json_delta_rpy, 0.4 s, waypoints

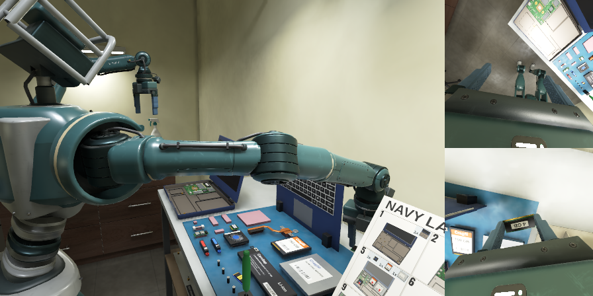R 525 -611 84, 18 -3 -98, -10 -99 1, 62. L 472 250 406, 0 0 -100, 0 -100 0, 110. Base. Camera -193 -703 490, 76 61 -21, 63 -78 -1

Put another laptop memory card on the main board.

{"right": {"position": {"x": -0.5, "y": 26.7, "z": 83.9}, "rotation": {"roll": 0.2, "pitch": 0.4, "yaw": 5.1}, "grip": 0.43}, "left": {"position": {"x": 0.2, "y": 0.1, "z": -0.9}}, "base": {"forward": 0.0, "left": -0.1, "turn_left": 0.0}}
